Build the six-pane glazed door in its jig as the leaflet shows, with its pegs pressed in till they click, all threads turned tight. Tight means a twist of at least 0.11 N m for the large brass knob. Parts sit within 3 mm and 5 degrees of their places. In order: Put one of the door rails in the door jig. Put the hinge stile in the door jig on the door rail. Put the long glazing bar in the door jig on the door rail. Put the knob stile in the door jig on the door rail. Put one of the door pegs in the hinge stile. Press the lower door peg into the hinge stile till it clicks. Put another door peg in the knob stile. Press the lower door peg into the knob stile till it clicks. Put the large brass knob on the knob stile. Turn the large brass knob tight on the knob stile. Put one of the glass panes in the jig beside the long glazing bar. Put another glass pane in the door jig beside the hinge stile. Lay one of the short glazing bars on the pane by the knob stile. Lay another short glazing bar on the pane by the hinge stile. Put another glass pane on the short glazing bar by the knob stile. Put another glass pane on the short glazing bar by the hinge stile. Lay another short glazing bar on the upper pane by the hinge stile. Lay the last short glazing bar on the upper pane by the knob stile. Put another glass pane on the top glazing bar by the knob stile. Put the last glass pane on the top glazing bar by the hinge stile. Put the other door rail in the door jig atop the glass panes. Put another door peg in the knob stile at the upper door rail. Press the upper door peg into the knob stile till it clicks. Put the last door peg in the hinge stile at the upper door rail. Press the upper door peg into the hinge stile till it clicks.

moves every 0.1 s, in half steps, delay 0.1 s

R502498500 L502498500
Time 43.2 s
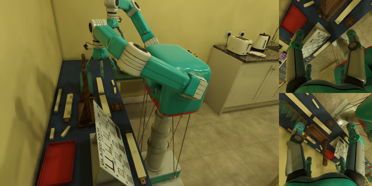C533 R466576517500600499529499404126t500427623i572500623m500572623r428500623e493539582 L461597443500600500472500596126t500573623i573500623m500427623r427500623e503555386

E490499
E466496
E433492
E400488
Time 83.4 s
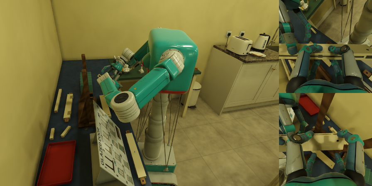C533 R460635498440563450455526586080t500453623i547500623m500547623r453500623e501640585 L475644478515566573597477501024t500518622i519500622m500480622r480500622e498599374

R530470524
R522476516
R512486508
hold
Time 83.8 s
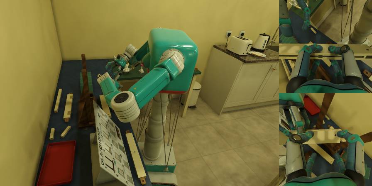C533 R464630502440563450455525585080t500453623i547500623m500547623r453500623e501640586 L475644478515566573597477501024t500518622i519500622m500480622r480500622e498599374

hold
R498504508504500496500 L500488500496502502500
R494514520508500492500e494490518 L500482500492504506500
R488532542512500490500 L494484502486506512500
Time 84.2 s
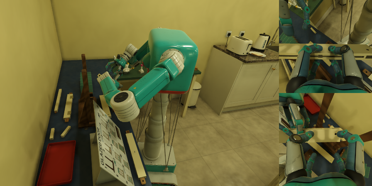C533 R464632504442566452456524586080t500453623i547500623m500547623r453500623e501639588 L475643478515569571598479500024t500518622i519500622m500480622r480500622e496598375

R484546564512500490500 L490492504480508516500
R482556580512500490500 L486500504476512518500
R482560586512500490500 L480510506474514520500
R482558588512500488500e540482580 L474520506472514522500
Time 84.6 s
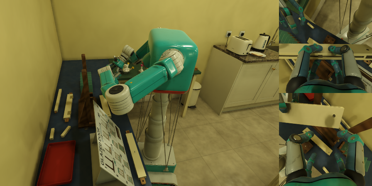C533 R460644520448574458457520588080t500453623i547500623m500547623r453500623e508638603 L471644479510581558599491494024t500518622i519500622m500480622r480500622e489593380

R482554592512502490500e540476578 L470528508470514522500
R484550596510502490500e542474574 L468538512470514522500
R486548598510502490500e540472568 L464546516472514520500
R486542598512502490500 L462552518472516520500
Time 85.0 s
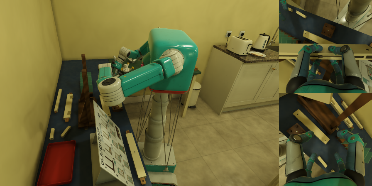C533 R456655541453581465460516590080t500453623i547500623m500547623r453500623e517632619 L464653481502593538599505484024t500518622i519500622m500480622r480500622e481593391

R488538600512502488500 L460556520472516520500
R490532604514502486500 L458562526470516518500
R490524604514504486500 L456566530470518516500
R490516598516504484500 L450570532472520514500
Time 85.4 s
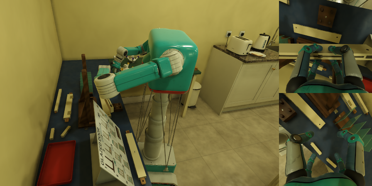C533 R454662560460588473462511592080t500453623i547500623m500547623r453500623e522626628 L455665485494598519595512472024t500518622i519500622m500480622r480500622e475595404

R494510584518504484500 L442568530474520510500
R496502554516504486500 L434556518482520502500
R498496528510504490500 L430544506490518492500
R500496508506502494500e488488502 L444530494498510488500
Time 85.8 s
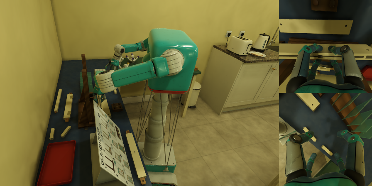C533 R452664576470594485466505594080t500453623i547500623m500547623r453500623e522618633 L439681490493600504589508454024t500518622i519500622m500480622r480500622e472602427

L464516490504506490500
L482506492
hold
hold
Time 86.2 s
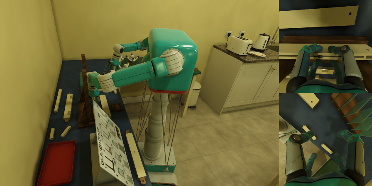C533 R452664576471595486467504594080t500453623i547500623m500547623r453500623e521617634 L434684488498600506588504452024t500518622i519500622m500480622r480500622e473604429

R502496500
L500496500
hold
hold
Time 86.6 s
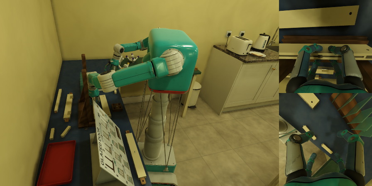C533 R452664576471595486467504594080t500453623i547500623m500547623r453500623e521617634 L434684488498600506588505452024t500518622i519500622m500480622r480500622e473604429

hold
L494504498i467499477m499533476r534499476
L486510494502500500500
L482514494
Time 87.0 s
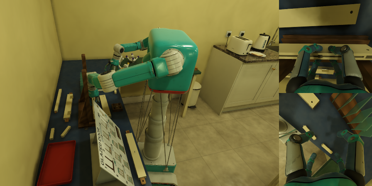C533 R453664576471595486467504594080t500453623i547500623m500547623r453500623e521617634 L433685488498600506588505452024t500518622i519500622m500480622r480500622e473604430

L484516494
L492516498500500502500
L498514498
L502510496498498500500
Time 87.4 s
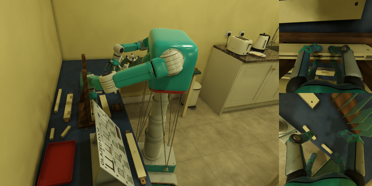C533 R452664576471595486467504594080t500453623i547500623m500547623r453500623e521617634 L430689488497600507588505452024t500518622i519500622m500480622r480500622e474607433

L502506494
L502504498496500498500
L502504500494500498500
L502502500t500478487i467499477m499533476r534499476
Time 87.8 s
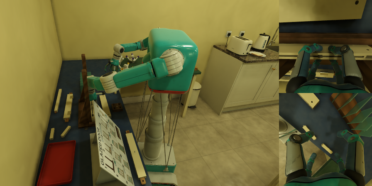C533 R453664576471595486467504594080t500453623i547500623m500547623r453500623e521617634 L430691487499600504588503453024t500518622i519500622m500480622r480500622e475608435

Li467499477m499533476r534499476
Li467499477m499533476r534499476
Li467499477m499533476r534499476
Li467499477m499533476r534499476
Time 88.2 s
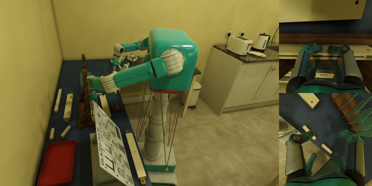C533 R452664576471595486467504594080t500453623i547500623m500547623r453500623e521617634 L430691487499600503588502453024t500519622i519500622m500480622r480500622e475608436

L502502502i467499477m499533476r534499476
L502508502i467499477m499533476r534499476
L502506502i467499477m499533476r534499476
Li467499477m499533476r534499476
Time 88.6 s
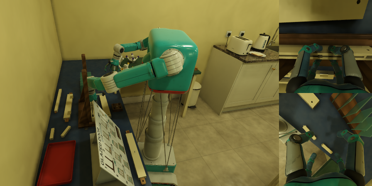C533 R453664576471595486467504594080t500453623i547500623m500547623r453500623e521617634 L430693487499600503588502453024t500519622i519500622m500480622r480500622e475609437

L502500500i467499477m499533476r534499476
L502500500500500500500i467499477m499533476r534499476
L502502500t500483491i474499485m499527484r527499484
Lt500494497i490500496m500510496r510500496
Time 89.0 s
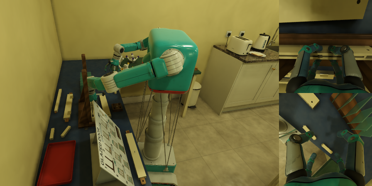C533 R453664576471595486467504594080t500453623i547500623m500547623r453500623e521617634 L430693487499600503588502453024t500519622i519500622m500480622r480500622e475609437

Lt500501500i501500500m500499500r499500500
Lt500502500i502500500m500498500r498500500
Lt500503500i503500500m500497500r497500500
Lt500504500i504500500m500496500r496500500
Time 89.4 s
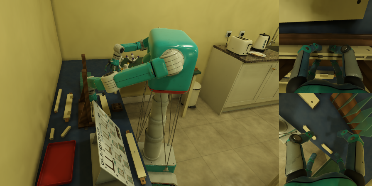C533 R453664576471595486467504594080t500453623i547500623m500547623r453500623e521617634 L430693487499600503588502453030t500522622i522500622m500478622r477500622e475609437

Lt500505500i505500500m500495500r495500500
Lt500505501i505500501m500495501r495500501
L500496500m500497501r497500501
hold
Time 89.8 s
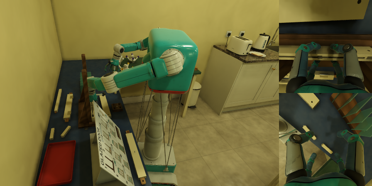C533 R453664576471595486467504594080t500453623i547500623m500547623r453500623e521617634 L430693487499600503588502453040t500527623i526500623m500473623r473500623e475610437

L500494500
L502482500
L502468500e488476486
L506456500
